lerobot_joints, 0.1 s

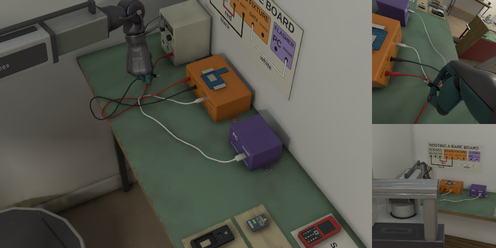R joints 2 83 148 -22 -91 138, 672 -103 912, 32 5 -95, -67 -69 -26, 0, tips 17 37 104, 19 55 104, 7 32 70, -8 29 64, -17 31 57. Torso joints 702. Camera -9 -1044 1994, 44 50 -75, 74 -67 -1
{"j1.pos": 2.4, "j2.pos": 83.2, "j3.pos": 148.1, "j4.pos": -22.3, "j5.pos": -91.5, "j6.pos": 137.6, "grip.pos": 0, "thumb_x.pos": 17.5, "thumb_y.pos": 37.4, "thumb_z.pos": 104.5, "index_x.pos": 19.2, "index_y.pos": 55.4, "index_z.pos": 103.5, "middle_x.pos": 7.2, "middle_y.pos": 32.3, "middle_z.pos": 70.0, "ring_x.pos": -7.7, "ring_y.pos": 28.9, "ring_z.pos": 64.3, "little_x.pos": -17.1, "little_y.pos": 31.3, "little_z.pos": 56.7, "t1.pos": 702.1}

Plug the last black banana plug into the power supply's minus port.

{"j1.pos": -1.1, "j2.pos": 83.2, "j3.pos": 158.3, "j4.pos": -21.3, "j5.pos": -89.2, "j6.pos": 135.7, "grip.pos": 1, "thumb_x.pos": 19.0, "thumb_y.pos": 50.2, "thumb_z.pos": 96.0, "index_x.pos": 21.8, "index_y.pos": 44.5, "index_z.pos": 96.9, "middle_x.pos": 7.1, "middle_y.pos": 32.3, "middle_z.pos": 69.9, "ring_x.pos": -8.0, "ring_y.pos": 28.2, "ring_z.pos": 63.6, "little_x.pos": -16.5, "little_y.pos": 31.1, "little_z.pos": 57.7, "t1.pos": 702.1}
